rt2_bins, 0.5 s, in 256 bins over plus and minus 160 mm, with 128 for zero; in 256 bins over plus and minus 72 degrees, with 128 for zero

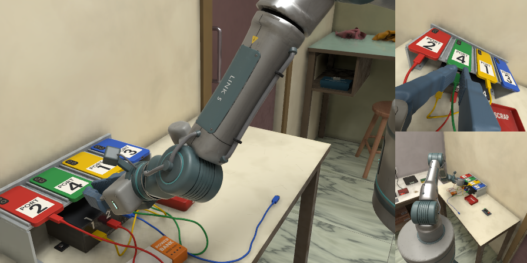R 502 612 119, 89 10 -45, 18 -97 15, 11. Camera -64 947 526, 61 -67 -41, -74 -67 -1

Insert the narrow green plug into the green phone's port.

0 138 130 128 128 128 128 233
